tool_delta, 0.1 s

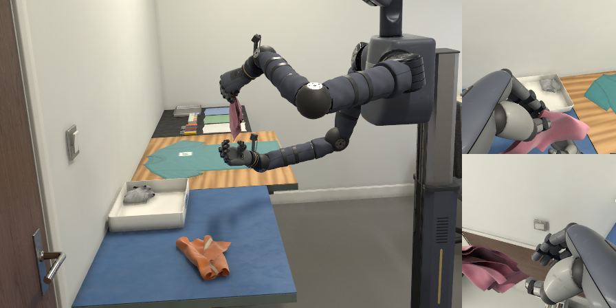R -18 484 1937, 3 -58 -82, -100 0 -3, 26, tips 15 26 124, 21 67 126, 4 68 125, -12 68 121, -27 70 109. L -13 295 1877, -2 71 71, 100 0 3, 0, tips 15 -35 125, 20 -51 126, 4 -49 127, -12 -47 121, -27 -49 109. Base. Camera 748, -1 26 97, 100 6 0

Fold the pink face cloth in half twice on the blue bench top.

R498500517504500503501t500500500i500500500m500500501r500501500l500500500 L500500500t502477492i499513495m501507496r500499500l500499500 B500500500
